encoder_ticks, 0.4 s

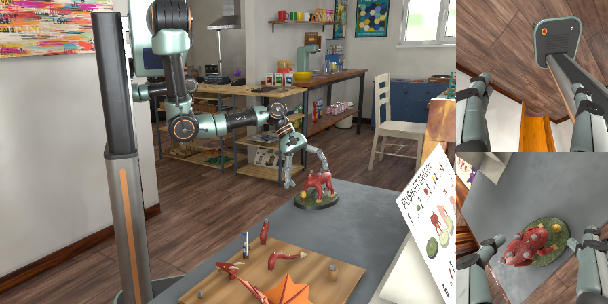R joints -2 -10 100 -41 -76 -166, 483 -304 896, 33 -51 -80, -89 12 -44, 113, tips 0 -53 145, 12 89 140, -12 66 145. L joints -44 9 141 9 -110 89, 134 250 917, -23 -1 -97, -15 -99 5, 126, tips 0 75 145, 12 -74 147, -12 -74 147. Torso joints 839. Base. Camera -54 -1336 1323, 23 93 -29, 97 -25 -3
2026,1934,3180,1583,1180,164,113,0,-53,145,12,89,140,-12,66,145,1552,2148,3648,2149,798,3057,126,0,75,145,12,-74,147,-12,-74,147,839,0,0,2048

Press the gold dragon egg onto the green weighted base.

2024,1933,3184,1582,1178,163,114,0,-53,146,12,91,139,-12,67,145,1552,2148,3648,2149,799,3057,126,0,75,145,12,-74,147,-12,-74,147,839,0,0,2048
